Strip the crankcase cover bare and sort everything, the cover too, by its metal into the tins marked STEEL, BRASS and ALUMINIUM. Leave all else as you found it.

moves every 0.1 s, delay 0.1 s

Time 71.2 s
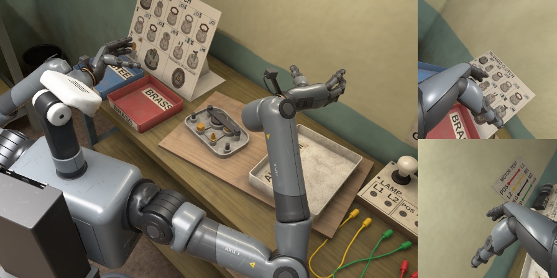C546 R571665463528508596596498472096t517487622i529606624m506607625r482607621e545714353 L443694523594510534533505406096t517513622i529394624m506393625r482393621e331735477

hold
R500498500 L500498500
R500495500e500495500 L500495500e500495500
R500490500e500490500 L500490500e500490499
R500485500e500485500 L500485499e500485499
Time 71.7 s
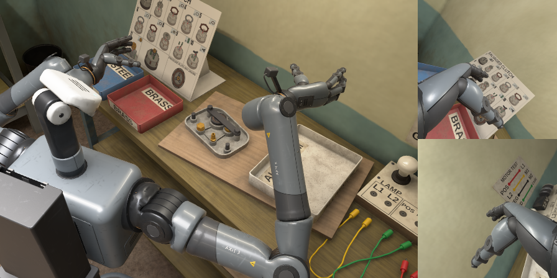C546 R571663463528508596596498472096t517487622i529606624m506607625r482607621e545712354 L443692523594510534533505406096t517513622i529394624m506393625r482393621e331733477

R500481499e500481500 L500481499e500481500
R500477499e500478500 L500477500e500478501
R500474500e501475501 L500474500e501476503
R499475500e501476501 L500475500e501477503
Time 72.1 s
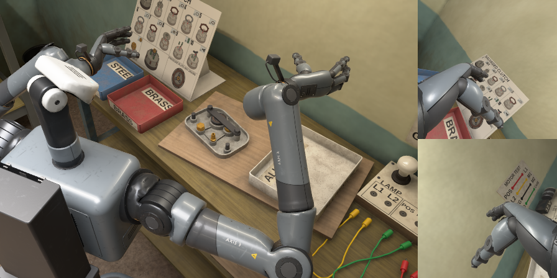C546 R571654463528508596596498472096t517487622i529606624m506607625r482607621e545705354 L444683523594510534533506406096t517513622i529394624m506393625r482393621e331726478

R500478500e500479501 L500478500e500479501
R500480500e500480500 L499480500e500480499
R500481500e500481500 L500481500e499481499
R500480500e500480500 L500481500e500480499
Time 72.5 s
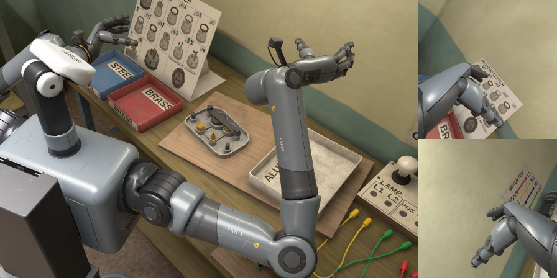C546 R571643463528508596596498472096t517487622i529606624m506607625r482607621e545693354 L443672523594510534533505406096t517513622i529394624m506393625r482393621e331714478

R500479500e500479500 L500479500e500479500
R500479500e500479500 L500478500e500479500
R500478500e500478500 L500478500e500478500
R500478500e500478500 L500478500e500478500
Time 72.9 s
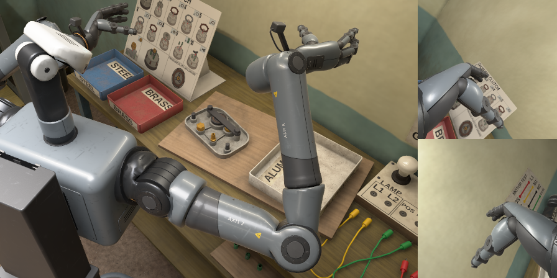C546 R571635463528508596596498472096t517487622i529606624m506607625r482607621e545686354 L444664523594510534533505406096t517513622i529394624m506393625r482393621e331707478

R499479500e500479500 L500479500e499479500
R499479500e500479500 L500479500e500479500
R500479500e500479499 L500480500e499479499
R500479500e500479499 L500479500e500479499
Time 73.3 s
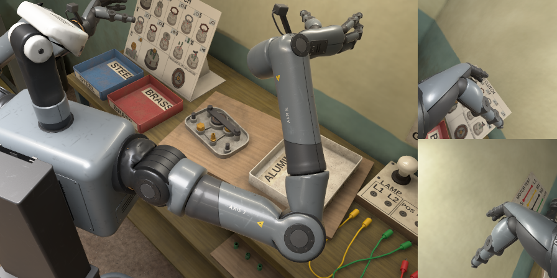C546 R571625463528508596596498472096t517487622i529606624m506607625r482607621e546676354 L444654523594510534533505406096t517513622i529394624m506393625r482393621e331698478

R500479499e500479500 L499478500e500479500
R500479500e500480500 L499479500e500480500
R500480500e500480500 L500481500e500480500
R500480500e500480500 L500480500e500480500
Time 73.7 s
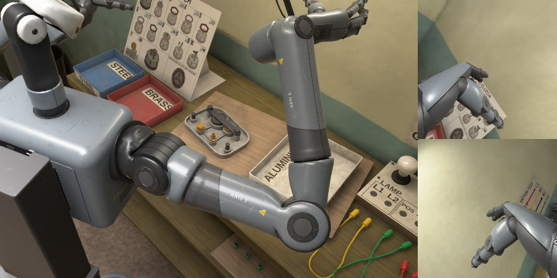C546 R571616463528508596596498472096t517487622i529606624m506607625r482607621e545667354 L443645523594510534533505406096t517513622i529394624m506393625r482393621e331689478

R500481500e500481500 L500480500e500480500
R500483500e500482499 L500483500e499482498
R500487500e499485498 L500487500e498484496
R500492500e499491499 L500492499e499490497
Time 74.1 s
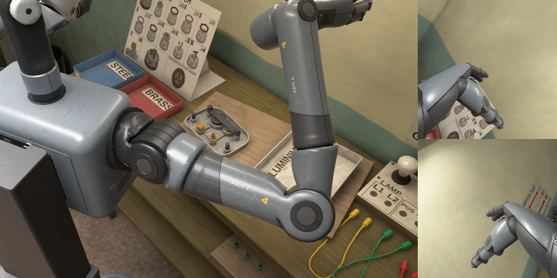C546 R571608463528508596596498472096t517487622i529606624m506607625r482607621e545657354 L443637523594510534533506406096t517513622i529394624m506393625r482393621e331678477

hold
hold
hold
hold
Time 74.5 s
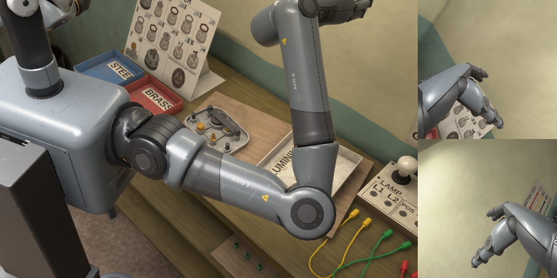C546 R571607463528508596596498472096t517487622i529606624m506607625r482607621e545656354 L444636523594510534533505406096t517513622i529394624m506393625r482393621e331677477

hold
R501499499501492509500 L499505498496500501500
R502500499503483520500 L498511496492499502500
R504501499505478530500 L497516494488498504500
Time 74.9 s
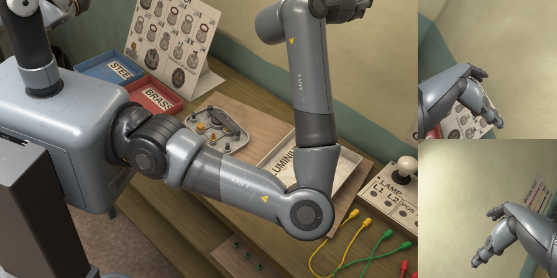C546 R571607463519509598598508480096t517487622i529606623m506607625r482607621e545657354 L443638522593512534534502406096t517513622i529394623m506393625r482393621e331677477

R504503500506476537500 L497521493482497505500
R502506501505478542500 L496527492472494508500
R500510502504481545500 L495533491464491511500
R498514504502485547500 L496535490460487513500e528469535
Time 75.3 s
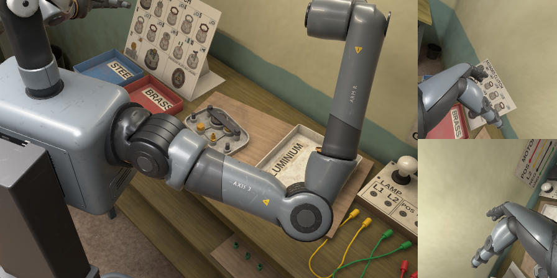C546 R571610463480496598572568517096t517487622i529606623m506607625r482607621e546663359 L440651518587537532544469416096t517513622i529394623m506393625r482393621e336673484

R496518505500489547500 L497534490460483515500e525451535
R494523505499493548500 L496531490461478517500e526444531
R492527505498496548500 L495529491463475517500e528450524
R489530507496498548500 L495530491466472518500e529459520
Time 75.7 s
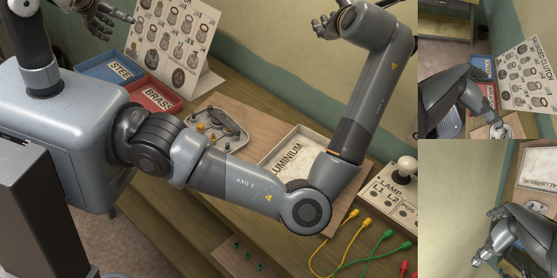C546 R568619466478478595506597524096t517487622i529606623m506607625r482607621e546669363 L438667513565572524575445462096t517513622i529394623m506393625r482393621e347653497

R486534508494500548500e497513504 L495531492469470518500e531466515
R484538509492502548500e489524497 L496532493472467519500e531470512
R482541510492505547500 L496534492476465521500e532476510
R481544510490507546500 L496536490480466521500e531486508
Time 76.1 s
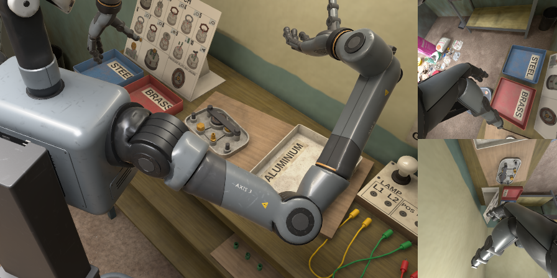C546 R562635470499477597439577518096t517487622i529606623m506607625r482607621e542680363 L435682509531594512591467525096t517513622i529394623m506393625r482393621e361640502

R481545510489508546500 L496536490484469519500e525490505
R480546511488509546500 L495531492490476515500e518493503
R479547512486510545500 L495523494495484511500e511498502
R479547512485512544500 L496517494497490507500e509502502
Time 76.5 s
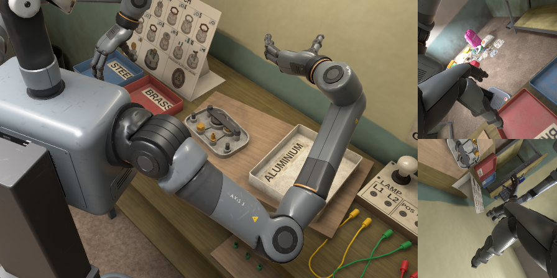C546 R556654475520497598406529520096t517487622i529606623m506607625r482607621e536689360 L433694506506600502580494560096t517513622i529394623m506393625r482393621e369637503

R481547512485513544500 L498513496498493504500e506501501
R482545512484515543500 L499507498499496502500
R484543512483516542500 L500502499
R485539512482517542500
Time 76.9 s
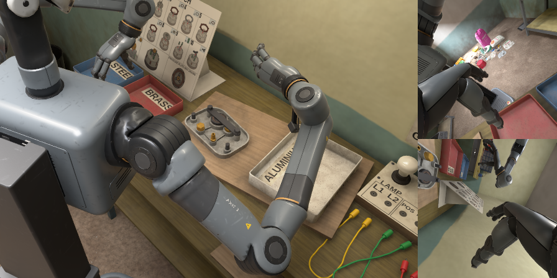C546 R547678481529541587417467544096t517487622i529606623m506607625r482607621e530691352 L432699504500600500574500567096t517513622i529394623m506393625r482393621e372637504

R487535511481518541500 L499500500
R490529510481519540500
R493524508481520538500
R496516506483518532500
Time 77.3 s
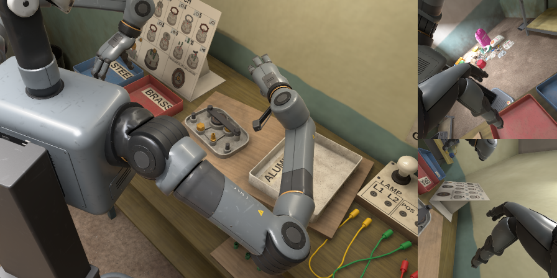C546 R543692485517572567457444571096t517487622i529606623m506607625r482607621e536680350 L432699504500600500574500567096t517513622i529394623m506393625r482393621e372637504

R498510504486514524500
R500504502492508513500
hold
R500499500500500501500
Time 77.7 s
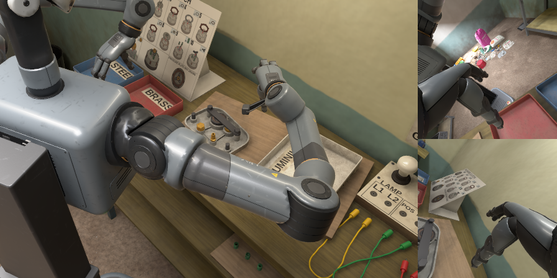C546 R541696486503585553487448584096t517487622i529606623m506607625r482607621e545656354 L432699504500600500574500567096t517513622i529394623m506393625r482393621e372637504

hold
hold
B500500499
R499500500 B500500493
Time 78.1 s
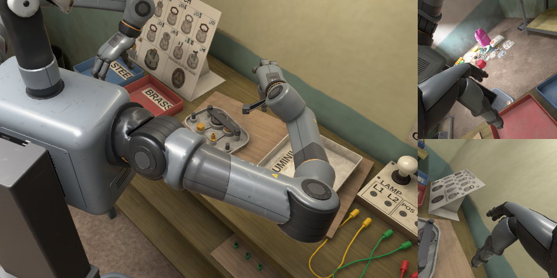C546 R542696486502585553487448584096t517487622i529606623m506607625r482607621e545657354 L432699504500600500574500567096t517513622i529394623m506393625r482393621e372637504

B501500481
R501500498 L501500499 B502500466
B502500452
B503500442
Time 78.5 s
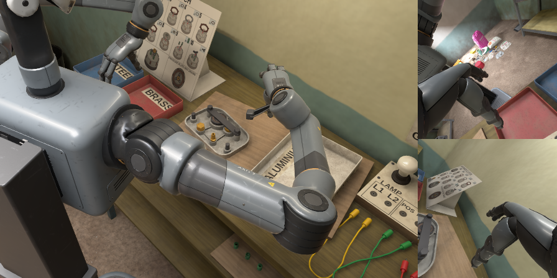C546 R550696475507585552495448585096t517487622i529606623m506607625r482607621e542657343 L442699503500600500580500560096t517513622i529394623m506393625r482393621e382637508

L502499499 B503500435
R500499499 B503500430
B503500426
B504500425
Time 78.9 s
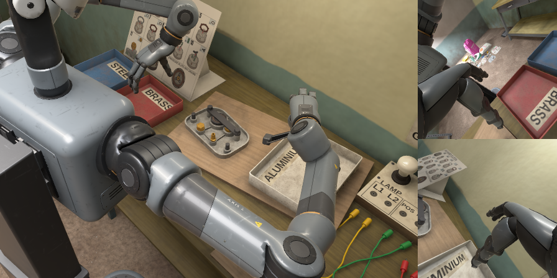C546 R566696448518585550513448584096t517487622i529606623m506607625r482607621e530657320 L467699497500600500591500542096t517513622i529394623m506393625r482393621e409637515

B504500428
B503500433
B503500440
B503500450
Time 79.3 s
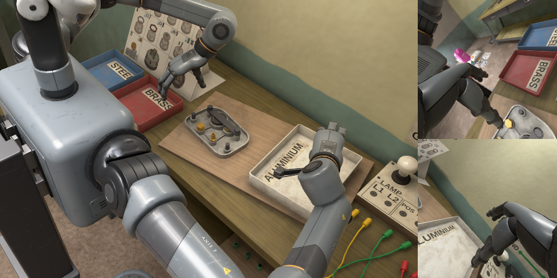C546 R576696418528585545530448580096t517487622i529606623m506607625r482607621e514657301 L489699487500600500598500522096t517513622i529394623m506393625r482393621e436637516

B502500461
R499500502 B501500474
L499500501 B501500488
R500499502 L498500502
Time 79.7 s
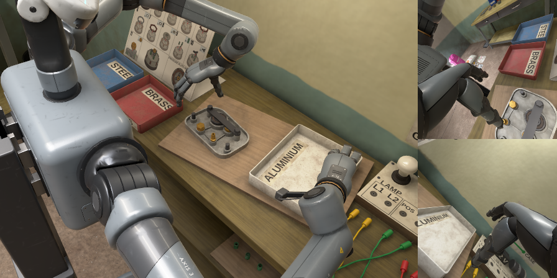C546 R577696405532585543537448577096t517487622i529606623m506607625r482607621e506657294 L497699481500600500599500514096t517513622i529394623m506393625r482393621e446637515

hold
R499500501
hold
hold
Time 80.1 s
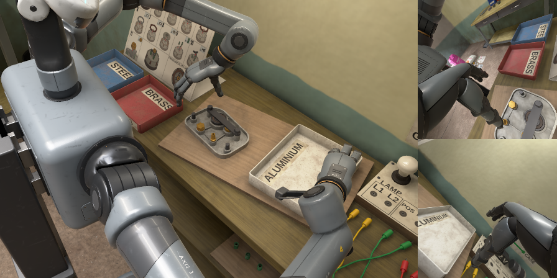C546 R577696406532585543537448577096t517487622i529606623m506607625r482607621e507656294 L497699482500600500599500514096t517513622i529394623m506393625r482393621e446637515

hold
hold
hold
hold
Lr500504501
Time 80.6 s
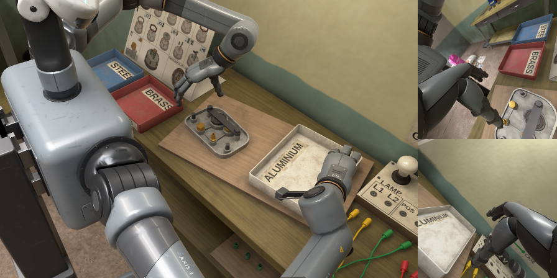C546 R577696406532585543537448577096t517487622i529606623m506607625r482607621e507656294 L497699482500600500599500514096t517513622i529394623m506393625r482393621e446637515

Lr502523500
Lr505557482
Lr504559456
Lr502537451
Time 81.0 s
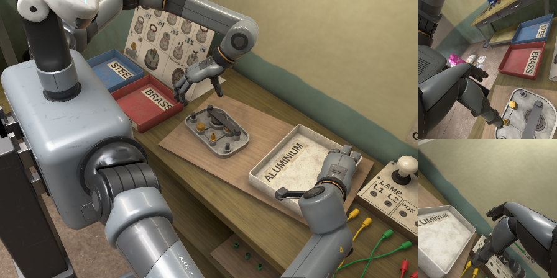C546 R577696406532585543537448577096t517487622i529606623m506607625r482607621e507656294 L497699482500600500599500514096t517513622i529394623m506393625r486438613e446637515

hold
Lr500502489
Lr500500494
L500501501500504500500t500496501i500503501m500504500
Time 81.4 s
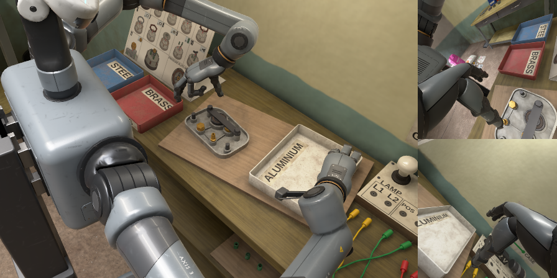C546 R577696406532585543537448577096t517487622i529606623m506607625r482607621e507656294 L497699482500600500599500514096t517513622i529394623m506393625r487461571e446637515

L501506505500515500500t500491502i499509501m500509500e506486495
L503510509500528500500t500490501i499511501m500512500e511473490
L504511512500540500500t500488501i499512500m500512500e510476490
L503512512500547501500t500488500i499511500m500512500e506485493
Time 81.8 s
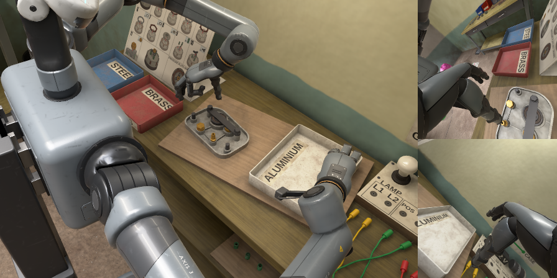C546 R577696406532585542537448577096t517487622i529606623m506607625r482607621e507656294 L498702485501600500599500483082t517503624i528405625m506404625r487460567e450629512

L503512511500550501500t500489500i499511500m500512500
L503511511500552500500t500489500i499511500m500512500
L502510511500552500500t500488500i499511500m500512500
L502510510500552501500t500489500i499512500m500512500
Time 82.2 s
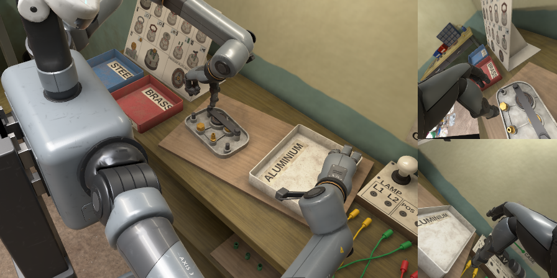C546 R578696405532585543537448577096t517487622i529606623m506607625r482607621e507656294 L499707489500600500566500425057t517491624i527417625m506417625r487460567e449626512

L503509509500552500500t500491500i500505500m500505500
L502510508499551500500t500493500i499506500m500505500
L502510508499551500500t500497499i500504499m500503499r500500499e460491510
L502510509500552500500t500501500i500501500m500501500e455493509
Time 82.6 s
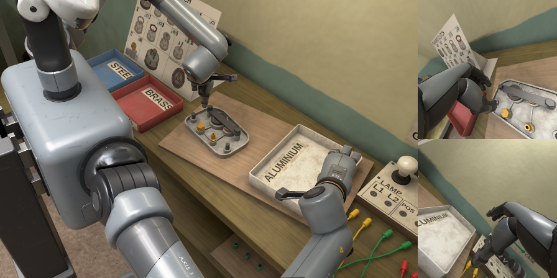C546 R577696405532585543537448577096t517487622i529606623m506607625r482607621e507657294 L501712493500600500484500401033t517478624i526429625m506428625r487460567e433621517

L502511509499552500500t500499500i500501500m500501500e451498508
L502512510499551501500t501489498i500506499m500505499r500500499
L502511510499548500500t500497500i500501500m500502500r500500501
L502512510498544500500r500500501
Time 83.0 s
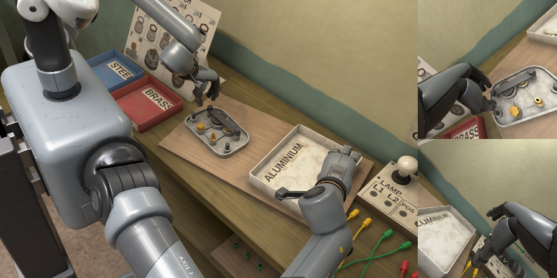C546 R577696406532585543537448577096t517487622i529606623m506607625r482607621e507657294 L502716497499600500424499435028t517475623i525431624m506431624r487460566e418621519

L502512510498535500500t499504501m500498501
L503510510499527499500
L503509510499521499500
L502505507499512499500e502500500
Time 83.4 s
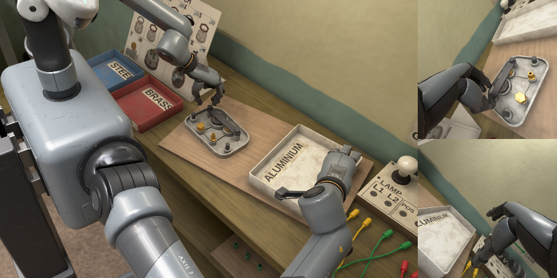C546 R577696406532585543537448577096t517487622i529606623m506607625r482607621e507657294 L503721502499600501401499489029t517476624i526431625m506430625r487460567e410623520

hold
hold
hold
L501507501
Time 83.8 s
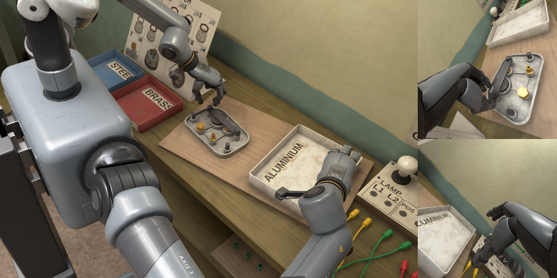C546 R577696406532585543537448577096t517487622i529606623m506607625r482607621e507656294 L503722503500600500400500495029t517476624i526431625m506430625r487460567e411622520

L501514501
L501516500
L501514500
L500510500
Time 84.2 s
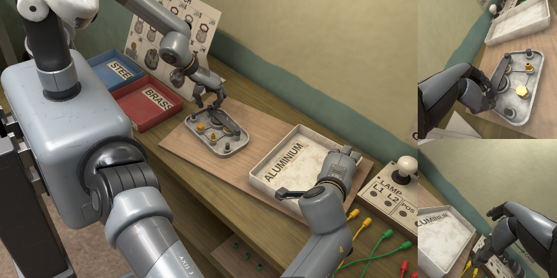C546 R577696406532585543537448577096t517487622i529606623m506607625r482607621e507656294 L504728503500600500400500495029t517476624i526431625m506430625r487460567e415625521

L500506500
hold
L498505500
Li500498501
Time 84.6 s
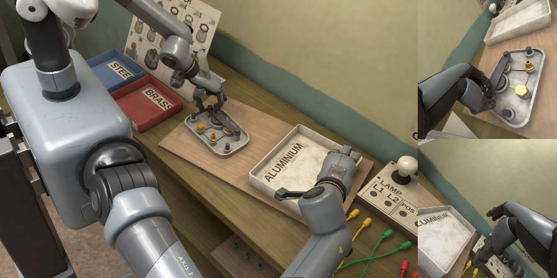C546 R577696405532585543537448577096t517487622i529606623m506607625r482607621e507656294 L504729503501600500400501495028t517476624i525432624m506430625r487460567e415625521

Li500497501
hold
hold
L499500500i500496501
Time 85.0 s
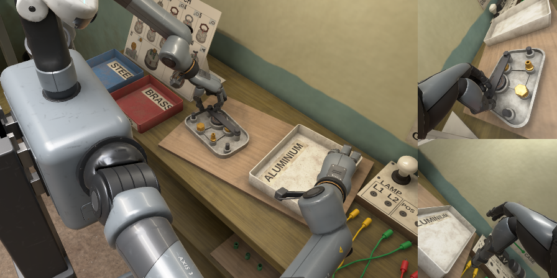C546 R577696405532585543537448577096t517487622i529606623m506607625r482607621e507657294 L504729503501600500400501495028t517476624i525432624m506430625r487460567e415625521

L500496501
L502497502i500497501
L502500503t500497500i500504500m500503500
L501501502t500494500i499507500m500505500
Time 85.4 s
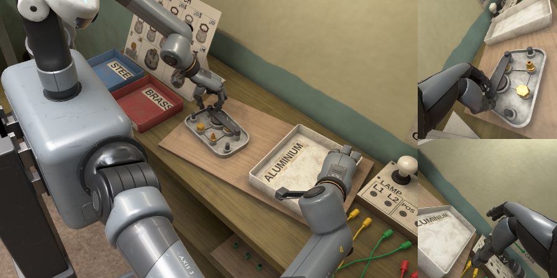C546 R577696406532585543537448577096t517487622i529606623m506607625r482607621e507656294 L504728504500600500400500495029t517475624i526429625m506431625r487460567e415625521

Li499508499m500505500
Lt500495500i499507499m500506500
Lt500496500i499507500m500506500
Lt500496500m500506500
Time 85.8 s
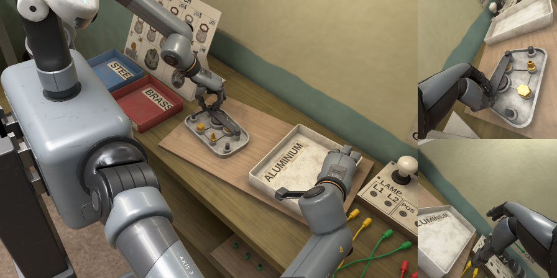C546 R577696406532585543537448577096t517487622i529606623m506607625r482607621e507656294 L505729504500600500400500495015t517469624i525438625m506437625r487460567e415625521

Lt500495500i499505500m500500499
Lt500497500i499507499
Lt500499499i500504499m500502499
Lt501494498m500506499r500500499
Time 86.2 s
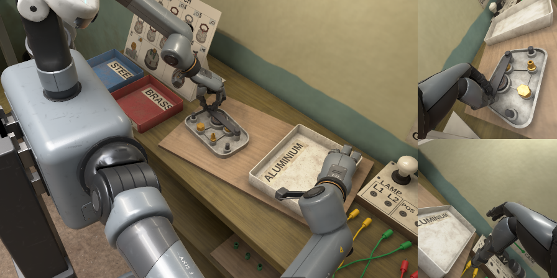C546 R577696406532585543537448577096t517487622i529606623m506607625r482607621e507656294 L505728504500600500400500495010t517467624i524443625m506439625r487460567e415625521

Lt501489497i500506498m500508498r500500497
Lt501488497
Lr500500497
Lm500507497r500500497
Li499506497r500500497
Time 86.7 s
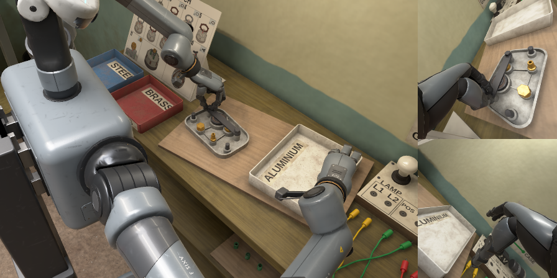C546 R577696406532585543537448577096t517487622i529606623m506607625r482607621e507656294 L505728504500600500400500495008t517466624i524443625m506439625r487460563e415625521

Lt501488496r500500497
hold
Lr500499497
hold
L500500500500497500500t501487496i499507498m500508497r500499498
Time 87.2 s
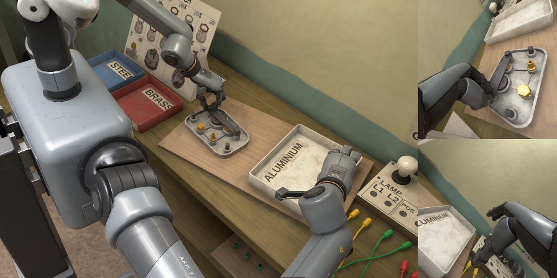C546 R577696406532585543537448577096t517487622i529606623m506607625r482607621e507656294 L505729504500600500400500495008t517465623i524443624m506439625r487459558e415625521

L500500500500493500500r500499498
L500500500500488500500
L500500501500483500500t502486495m500509496r500499499
L501499501501478500500i499507497
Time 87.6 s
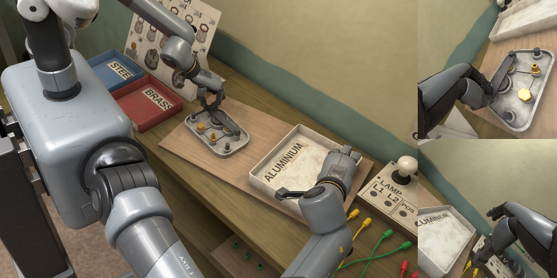C546 R577696406532585543537448577096t517487622i529606623m506607625r482607621e507656294 L505729504500600500402500482008t515466623i524444625m506439625r487458557e415625521

L501499501501475500500t504485495
L502499501500473499500t505484495m500510496e514504500
L502499501500471499500t505485495i500505498m500509496
L502499501501469500500t502484495i499507498
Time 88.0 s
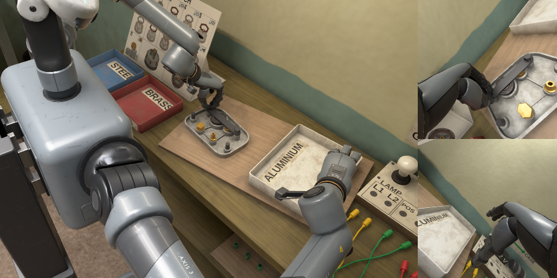C546 R577696406532585543537448577096t517487622i529606623m506607625r482607621e507656294 L505729504500600500416500446007t517466623i524444624m506440625r486458556e418628521

L501499500501466500500
L501499501500462500500
L501499501500459500500
L501499501501455500500e538510492
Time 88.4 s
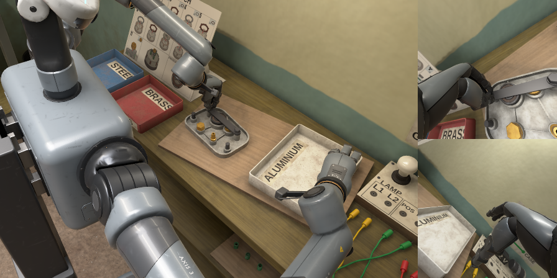C546 R577696406532585543537448577096t517487622i529606623m506607625r482607621e507656294 L505729505500600500455500410007t518466623i524444625m506440625r486458556e428631521

L501499501501452500500
L501499501500449500500
L501499501500448500500
L500498501500448500500
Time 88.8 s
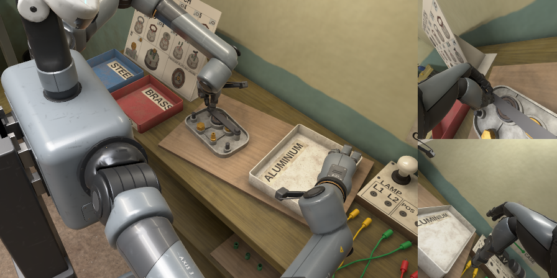C546 R577696406532585542537448577096t517487622i529606623m506607625r482607621e507656294 L505729505500600500537500407007t517465623i524444625m506440625r486458556e446639516

L500498501500448500500
L500499501500448500500
L499499500500448500500e511511494
L498499500500449500500
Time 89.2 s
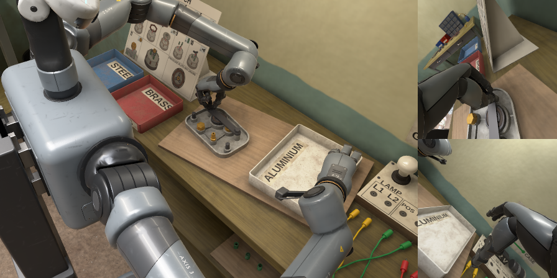C546 R577696406532585542537448577096t517487622i529606623m506607625r482607621e507656294 L505729506500600500588500453007t517465623i524444625m506440625r486458556e451646513

L499499500500449500500
L499499500500453499500e496510502
L498499499500462499500
L499499499500474500500t500493498i500504499m500504499
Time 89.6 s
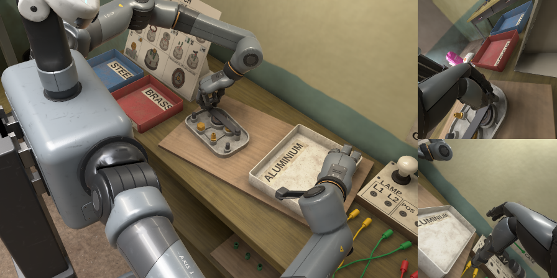C546 R577696406532585543536448577096t517487622i529606623m506607625r482607621e507656294 L505729506500600500595500530007t518465623i524444625m506440625r486458556e451652513

L499499499500486500500t500499500i500499500m500499500
Lt500501500
L500499499500499500500t500501500i500498500m500499500
Lt500502500i500498500m500498500
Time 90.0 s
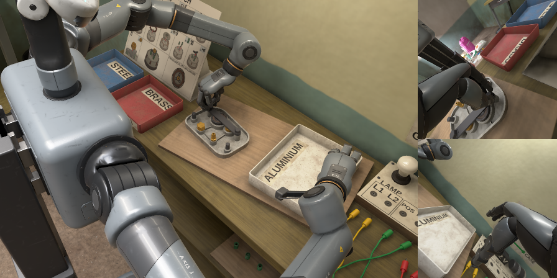C546 R577696406532585543537448577096t517487622i529606623m506607625r482607621e507656294 L505728506500600500591500542011t517467624i524442625m506438625r486458556e450653514

Lt500502500i500497500m500497500
Lt500507499i501490499m500494499r500501504
Lt500505499i501492499m500496499r500502506
Lt500503500i500495500r500502507
Lr500501506
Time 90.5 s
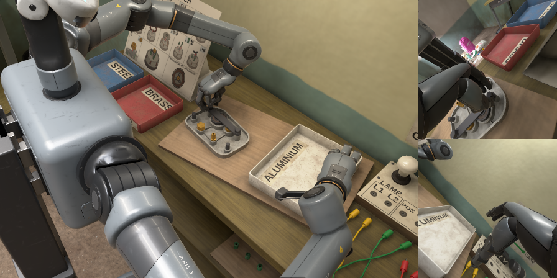C546 R577696406532585543537448577096t517487622i529606623m506607625r482607621e507656294 L505728506500600500591500542024t517473623i525433624m506433624r487459561e450653514

L499500501500501500500r500500504
L499500501500503500500
L500499500500510500500r500500501
L501497499500520500500r500500501
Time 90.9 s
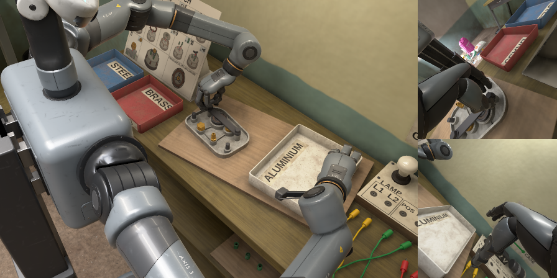C546 R577696406532585543537448577096t517487622i529606623m506607625r482607621e507656294 L505728506500600500592500538024t517473624i525433625m506433624r487460566e450652513

L501497499500531500500
L500498499500541500500
L500499499500547500500
L500499499500548500500
